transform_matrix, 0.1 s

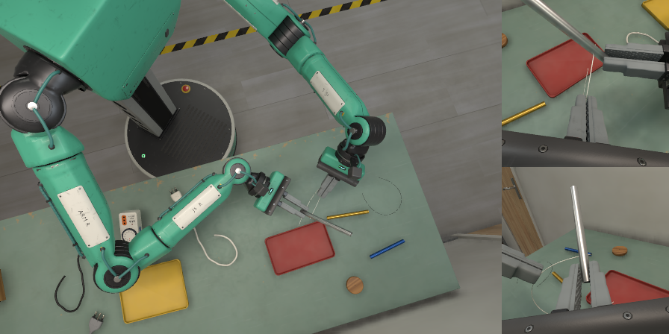R 666 -144 971, 98 -1 -20, -1 -100 0, 11. L 693 -70 968, -1 -72 -70, -100 -2 3, 1. Camera 566 -242 1824, -9 16 -98, 87 49 0
right matrix: 0.205 -0.011 0.979 0.666 -0.003 -1.000 -0.011 -0.144 0.979 -0.001 -0.205 0.971; gripper: 0.011
left matrix: 0.034 -0.999 -0.006 0.693 -0.698 -0.019 -0.716 -0.070 0.715 0.029 -0.698 0.968; gripper: 0.001

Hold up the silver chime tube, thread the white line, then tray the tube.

right matrix: 0.204 -0.011 0.979 0.666 -0.003 -1.000 -0.011 -0.144 0.979 0.000 -0.204 0.971; gripper: 0.000
left matrix: 0.034 -0.999 -0.006 0.693 -0.698 -0.020 -0.716 -0.072 0.715 0.029 -0.698 0.968; gripper: 0.005
